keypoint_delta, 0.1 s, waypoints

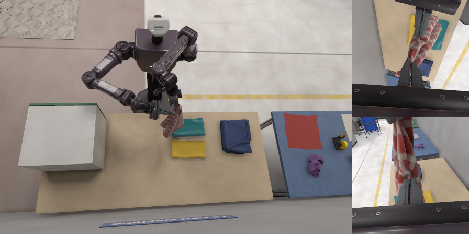R 91 1267 471, 93 37 -4, -5 0 -100, 2. L 124 1154 481, 27 93 -24, -4 26 96, 2. Base. Camera 2686, 10 94 33, 99 -10 0

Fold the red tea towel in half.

R500499500500501495501501504 L500499500501500495501502504 B500500500
